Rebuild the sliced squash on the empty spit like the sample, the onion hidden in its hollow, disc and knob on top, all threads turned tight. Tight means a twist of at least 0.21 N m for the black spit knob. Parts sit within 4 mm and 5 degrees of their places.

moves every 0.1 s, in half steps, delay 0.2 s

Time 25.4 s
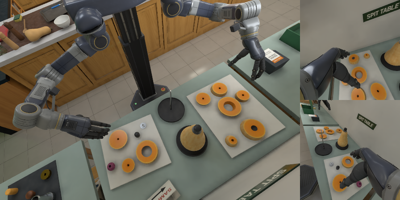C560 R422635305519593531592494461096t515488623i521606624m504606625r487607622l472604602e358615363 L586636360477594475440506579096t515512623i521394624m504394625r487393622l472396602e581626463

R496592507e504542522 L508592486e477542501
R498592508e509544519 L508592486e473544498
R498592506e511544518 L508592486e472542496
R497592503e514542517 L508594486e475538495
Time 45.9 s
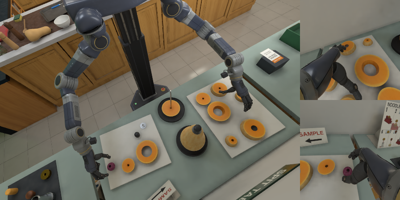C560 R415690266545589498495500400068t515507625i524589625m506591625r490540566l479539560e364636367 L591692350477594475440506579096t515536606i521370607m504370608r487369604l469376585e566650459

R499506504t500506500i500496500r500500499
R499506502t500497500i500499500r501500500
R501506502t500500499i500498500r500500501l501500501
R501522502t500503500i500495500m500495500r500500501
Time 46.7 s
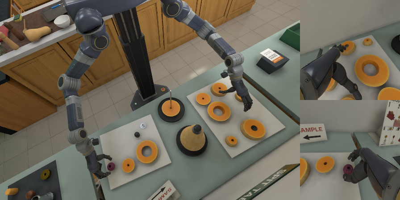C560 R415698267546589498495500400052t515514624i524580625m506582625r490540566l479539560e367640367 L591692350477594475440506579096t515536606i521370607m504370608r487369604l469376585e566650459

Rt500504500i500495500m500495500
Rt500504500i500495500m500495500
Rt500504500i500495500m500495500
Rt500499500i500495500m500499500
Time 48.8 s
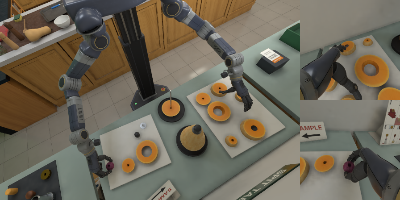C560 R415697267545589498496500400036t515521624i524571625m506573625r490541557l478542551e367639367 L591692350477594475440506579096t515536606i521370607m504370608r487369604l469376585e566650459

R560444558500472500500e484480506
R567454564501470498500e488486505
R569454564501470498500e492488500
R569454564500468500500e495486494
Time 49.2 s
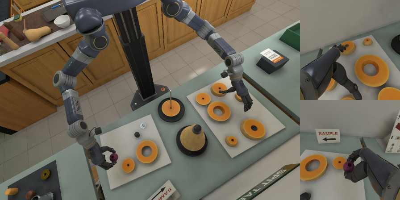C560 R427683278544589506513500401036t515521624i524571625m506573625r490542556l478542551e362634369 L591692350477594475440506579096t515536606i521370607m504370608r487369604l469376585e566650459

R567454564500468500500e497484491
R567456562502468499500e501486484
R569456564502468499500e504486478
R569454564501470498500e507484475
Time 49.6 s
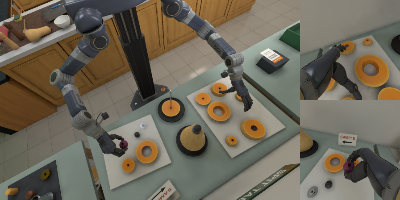C560 R442674292542589516536500407036t515521624i524571625m506573625r490542556l478542551e360631369 L591692350477594475440506579096t515536606i521370607m504370608r487369604l469376585e566650459

R569454564500470500500e509482471
R567454564500468500500e515482465
R567456564501468498500e520482462
R569456564501470498500e525482457
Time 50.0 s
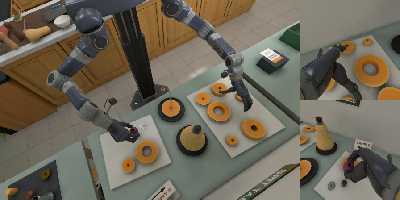C560 R457664306537589526557500418036t515521624i524571625m506573625r490542556l478542551e361628364 L591692350477594475440506579096t515536606i521370607m504370608r487369604l469376585e566650459

R569454564500470500500e531480453
R567456564502470501500e536480450
R569456564502470499500e543478448
R569456564501468498500e547476447
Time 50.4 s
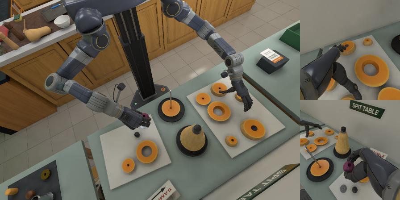C560 R472654320530589534575501434036t515521624i524571625m506573625r490542556l478542551e366623355 L591691350477594475440506579096t515536606i521370607m504370608r487369604l469376585e566650459

R569456564501468498500
R570460565501470498500
R570466567500472500500
R566478566500474500500e569482458
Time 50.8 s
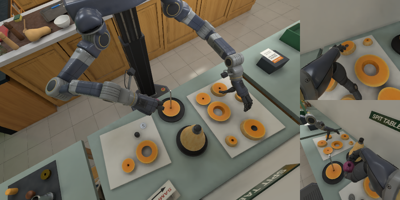C560 R487645334521589541588501453036t515521624i524571625m506573625r490542556l478542551e377618343 L591692350477594475440506579096t515536606i521370607m504370608r487369604l469376585e566650459

R561494562500478500500e567484466
R548506548501484498500
R534510533501490498500
R515508519
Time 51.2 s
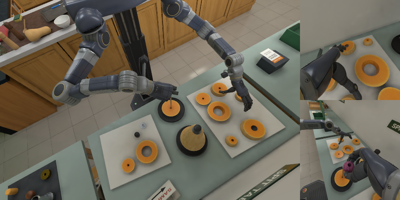C560 R501642348512589544596501471036t515521624i524571625m506573625r490542556l478542551e392614334 L591692350477594475440506579096t515536606i521370607m504370608r487369604l469376585e566650460

R502504507500498500500
hold
R498498501501500498500
hold
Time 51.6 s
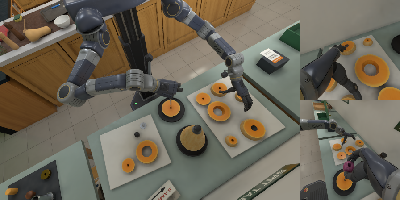C560 R505643351511589545597501474036t515521624i524571625m506573625r490542556l478542551e397615332 L591692350477594475440506579096t515536606i521370607m504370608r487369604l469376585e566650460

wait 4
R498500501
hold
hold
hold
R495500503
R492500506
R492504506
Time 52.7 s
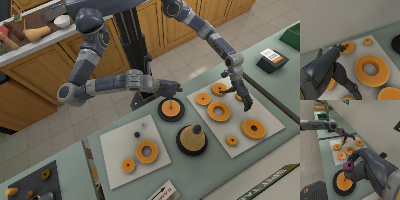C560 R505643351512589545597500474036t515521624i524571625m506573625r490542556l478542551e397616332 L591692350477594475440506579096t515536606i521370607m504370608r487369604l469376585e566650460

R495506503
R498508501
R498508499
R498508499
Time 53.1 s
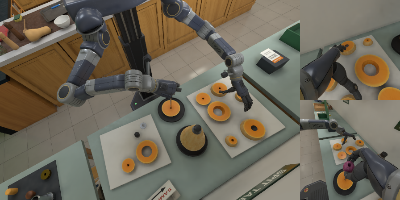C560 R504644352512589545597500474036t515521624i524571625m506573625r490542556l478542551e396616333 L591692350477594475440506579096t515536606i521370607m504370608r487369604l469376585e566650460

R498508501
R498508501
R499508502
R499506502
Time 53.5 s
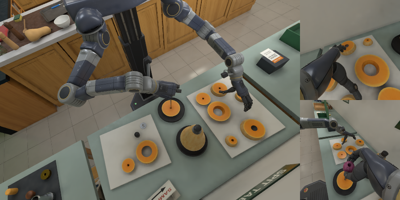C560 R504646351512589545597500474036t515521624i524571625m506573625r490542556l478542551e395618333 L591692350477594475440506579096t515536606i521370607m504370608r487369604l469376585e566650460

R497502503
hold
R498498501
Rt502520495i499490498r500501499 Lt500499502i500502502m500502502r500502502l501501501
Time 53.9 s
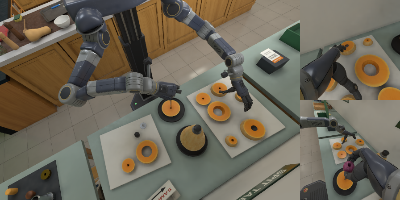C560 R504648351512589545597500474036t515521624i524571625m506573625r490542556l478542551e395619334 L591692350477594475440506579096t515536606i521370607m504370608r487369604l469376585e566650460

R498514501t502522495i499489498m499489497e499504502 L488498497500510500500t500498502i500501501m500501500
R498538501e498516506 L476500489500522500500t500500501m500501501r500501501
R498560501e497532512 L467500484500530500500t500497502i500502501m500501501r500501501
R498574501e497540516 L463500483498534499500t499500500i500501501m500500501
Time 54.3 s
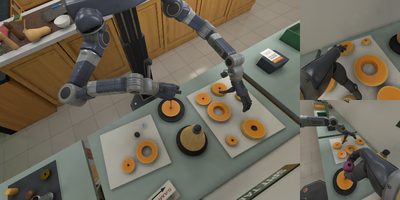C560 R504650351512589545597500474036t515522624i524571625m506573625r490543556l478542551e395619334 L590692349476594476444506583096t515535608i521371608m504371609r487371606l470378588e566650459

R498580501e497540518 L461502482498536499500t500497501i500501501m500501500
R498582501e498542520 L461502482501534498500t500501500m500501501
R498582501e500542521 L461504482501534498500t500500501
R498582501e503540520 L461510482500534500500i500501501m500501501r500502501l501502503
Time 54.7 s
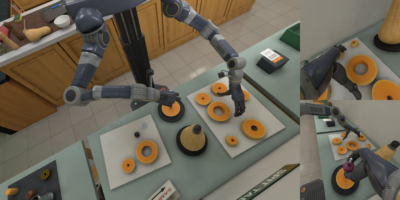C560 R504667351512588545597500474036t515522624i524571626m505573625r490543556l478542551e394627337 L582692345471594483467507594096t515533609i521373609m504372610r487372607l471379588e569647455

R498582501e504538520 L472528488499524502500t500495504i500504504m500505504r500505504l501505505
R498580501e506536521 L489550495500510500500i500505504m500505504l501505505
R498570501e507532519 L496556501t500495503i500505504m500505504r500504504l501504504
R498556501e506526516 L497546503i500506504m500505504r500504504l500504504
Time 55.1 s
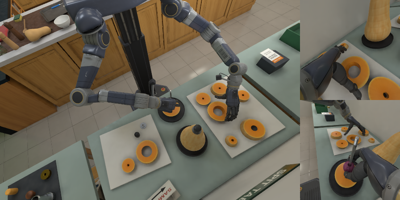C560 R504686351512588545597500474036t515522624i524571626m505573625r490543556l478542551e394636342 L575697342468594490487506599096t515531611i521375611m504375613r487375609l471382591e570646449

R498540501e505518510 L499526504t500498501i500505504m500505504r500505504l500505504
R498524501t501519495 L499510502t500500501i500505504m500505504r500506504l500505504
R498512501t500509499i499495499m500495499 Lt500503498i500500499m500505503r500506504l500505503
Rt500499500i500501500m500501500 Lt499503498i500499499m500506504r500506503l500505504
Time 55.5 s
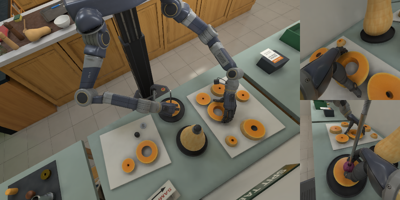C560 R504697351512589545597500474036t515522624i524571626m505573625r490543556l478542551e395642345 L575706342468594490488506599096t516529613i521381616m504381618r488380614l472388597e567649447

Rt500498500i500502500m500502500 Lt499496503i500505503m500501500r500505503l500501501
Rt500498500i500503500m500503500 Lt500486508i500510505m500502499
Rt500497500i500504500m500504500 Lt500480510i499513506m500503500
R499498502t500493500i500508500m500507500r500499502l500499501 Li499513505m500505501r500504501
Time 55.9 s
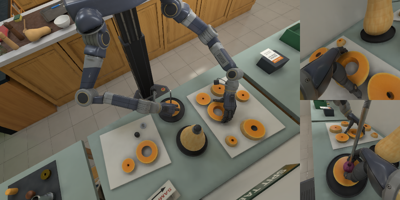C560 R504698351512589545597500474040t515519624i524573626m505575625r490543556l478542551e396642346 L575706342468594490487506599096t516530613i521382617m504384620r488387618l472392600e567649447

Rm500504500r500498506l500499503 Lt500483506i499517507m500510504r500506502l500502501
Ri500504500m501502500r500499505l500499503 Lt501483506i499517507l500503502
Rr500499503l501498506 Lm500509503
Rr500500502l500499503 Lt500484505
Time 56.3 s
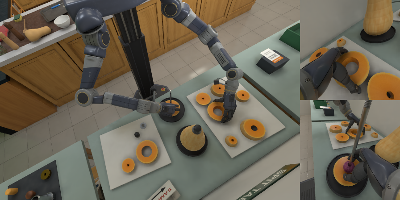C560 R504698351512589545597500474053t515513624i524581626m506581625r490541560l478541553e396642346 L575706342468594489487507599096t516523617i521384618m504386621r488389619l472394601e567650447

Rr500500502l500500503
Rr500500502l500500502
Rr500500502 Lt497486504i500516506r500504501
Ri499500500r500500502
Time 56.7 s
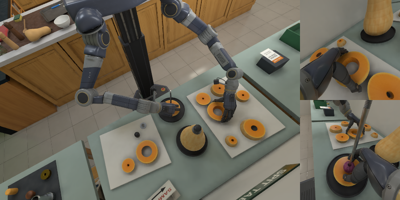C560 R504698351512589545597500474054t515512624i524581626m506581625r490541563l478540557e396642346 L575706342468594489487507599096t518520619i521384619m504387621r488390619l472395602e567650447

Rr500500502l501500501 L498500499t495488503i500517506
R496482493 L498482499502502501500
R493458481r500499501 L496454501
R486450456 L485424502500504500500
R475454428500502500500 L467406505500508500500e526468510
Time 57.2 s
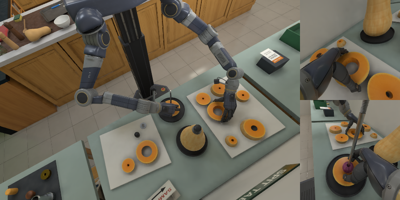C560 R503695350512589545597500474054t515512624i523581626m506581625r490541565l479539559e395642345 L575704342468594490488507599096t516520619i521384619m503386621r487390619l472395602e567649447

R462466411498512499500 L450404506500514500500e527466508
R452476409496524501500e466478502 L435412508500518500500e520472502
R447486413493530502500e460482509 L429416508499520502500t497489503m501509502r501505502e518476497
R446494423493534502500e460488515 L426418509499520502500e517474491
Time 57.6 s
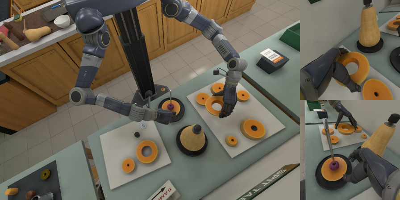C560 R497687333515589543595500468054t515512624i523581626m506581625r490540566l479539559e392637343 L567684343467594492496507600096t516520619i521384619m503386621r487390619l472395602e572644450

R446496428493536502500e461490518 L426418509499520502500e517472484
R446496430493538502500e464490516 L428418510499520502500t497490503r500507502e519470478
R446498430493538502500e468490516 L429418508499520502500e518468474
R448498430491536502500e475490513 L429418508499522502500e516466467
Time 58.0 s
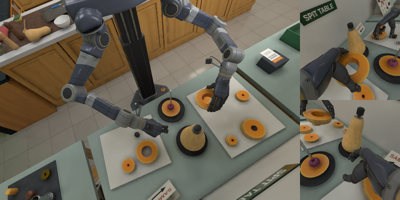C560 R486685315523591533583499444054t515512624i523581626m506581625r490540566l479539559e383634347 L551667345466594497511507599096t516520619i521385619m504386622r488390620l472395602e576638449

R448498428491536502500e480492511 L424424509499520502500e515466465
R448498430493536502500e483494508 L420430510499518502500e511468462
R449504433493536502500e489498507 L411444513499516502500e506474460
R456516439493532502500 L402462515500514500500t497491502e501482461
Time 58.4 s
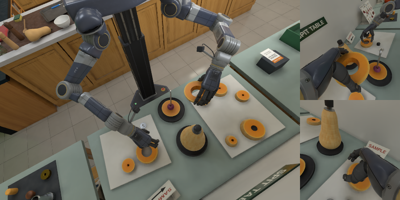C560 R474685299530593521564497423054t515512624i523581626m506581625r490540566l479539559e376632350 L535650347465594502526508596096t515521619i521385619m504387622r487391620l472395602e580631443

R466528459495524503500 L402484515500510500500e495490459
R483534480498512501500 L409500512499506502500e492500464
R493526494498504499500 L428506512e492504472
R500510500 L449508510498502501500
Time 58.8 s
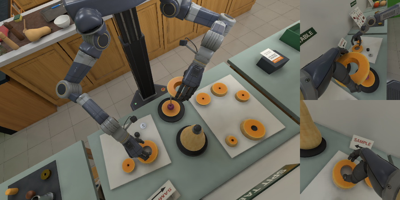C560 R466690287532594511546495412054t515512624i523581626m506581625r490540566l479539559e375633352 L514644350466594505535508593096t516520618i521385620m504387622r487391620l472395602e580626434

L473506507
hold
Lt498491503i499515505m500509502r501507502
L501498502
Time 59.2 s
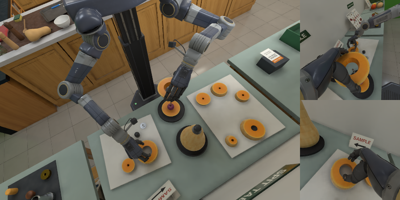C560 R465692286532594510546494411054t515512624i523581626m506581625r490540566l479539559e375634353 L504645351465594505536509593096t515520618i521385620m504387622r487391620l472395602e578627430

hold
R499498502
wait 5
R501498502
Lr501507503
hold
Lr501508503
Lr501510503
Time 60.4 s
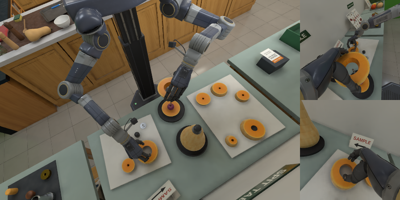C560 R466692286532594510546494411054t515512624i523581626m506581625r490540566l479539559e376634353 L504645351465593505536509593096t516521618i521385620m504387622r487391620l472395602e578628430

Ri500501500
Rt500492501i500510499m500505500r500500503
Rt497475498i499522496m499515498r499504521l501498508
Rt500461489i498539486m499533492r496531545l498510533
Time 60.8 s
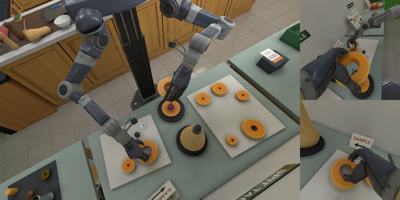C560 R466692286532594510546494411054t515512624i523582626m506581625r490540566l479539559e376634353 L504645351465594505536509593096t516521618i521385620m504388622r487392621l472395602e578628430

Rt500464484i498537483m498540485r494574540l493547544
Rt499477485r497583515l489582517
Rt501490491i499510493r501552496l490571492 Lt496490503i500515505r502510502
Rm499507495r503518493l498536482
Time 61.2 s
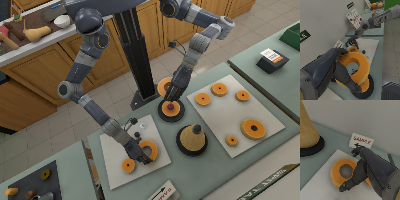C560 R466692286532594510546494411096t514475616i522620614m505613618r486571613l477551595e376634353 L504645351465594505536509593096t517521618i521385620m504388622r487392621l472395602e578628430

Rt502498497i500501499r502509495l502509491
R501504502t500501501m500501500r501505498l502503496 L501506504
R503520503t500505504i500498502m500497502 L502528507
R503538503t500503504i500495504m500495504r500495504l501495505 L502552507498500499500
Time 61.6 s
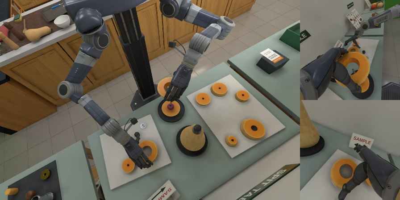C560 R466692286532594510546494411096t515465607i521630607m504630608r488626608l470621588e376634353 L504645351465594505536509593096t517522618i521386620m504388622r487393621l472395602e578628430

R501550502499502502500t500504504i500495504m500495504r500495504 L501572504e486540527
R501550504t500503503i500495504m500496504r500495504l501495505 L501582502e483540528
R501542504t500503503i500496504m500496504r500495504l500495504 L501586502t495489503r502508502e481542528
R499528502i500496504m500495504r500495504l500495504 L501586504e479542527
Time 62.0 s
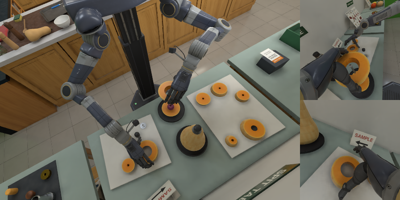C560 R466700286532594510545494411096t515468611i521625610m504625612r488625609l472616594e378638353 L505656352465594504536509593096t516522618i521386620m504388622r487393621l472395602e576634434

R499514502t500502501i500495504m500495504r500495504l500495504 L499586504e479538523
Rt500503501i500494504m500495503r500495504l500495503 L499586502e477534520
Rt500498498i500494504m500495503r500494504l500495503 L501586502e476532518
Ri500494503m500499500r500494504l500495504 L501582502e477528514
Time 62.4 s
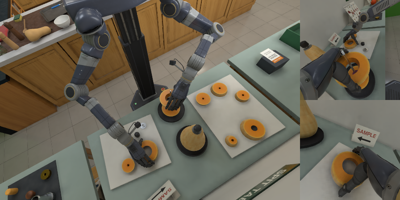C560 R466707286532594510545494411096t515472614i521620615m504620617r488619614l472610598e380641354 L505676352465594504536510593096t516521618i521386620m504388622r487392621l472395602e572643440

Rt499502501i500499500r500496502l500502499 L501572502e480524511
Rt500513507i500497501m500499500l500504497 L501556502e486518506
Rt500519509i500492503m500495502r500497501 L499534504e491510503
Rt500521508i500489504m500493502r500496501 L499516504e496504501
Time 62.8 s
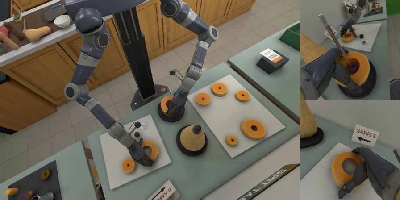C560 R466707286532594510545494411096t515470612i521616618m504618618r488613619l472605602e380641354 L505695352465594504536510593096t516521618i521386620m504388622r487392621l472395602e566650444

Rt500516505i500488504m500493502r500494502 L500504500
Rt500516505i500487505m500491503r500494502l499501499
L501498502
Rt499516505
